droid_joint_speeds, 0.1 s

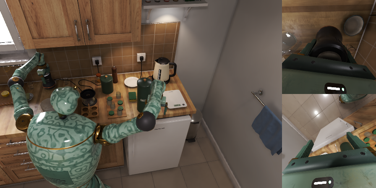R joints 27 136 -20 107 163 -100 29, 320 -497 257, 0 0 -100, 0 100 0, 110. L joints 125 42 -119 53 -105 112 -115, 598 427 177, 2 0 -100, 100 10 2, 80. Torso joints 297. Base. Camera -591 -523 1215, 74 10 -67, 16 -99 2

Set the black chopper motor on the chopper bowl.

[0.02, 0.01, -0.01, 0.02, 0.00, 0.00, 0.00, 0.00, -0.05, -0.27, 0.16, 0.06, 0.02, -0.01, 0.92, 0.36, 0.000, 0.000, 0.000, 0.00]
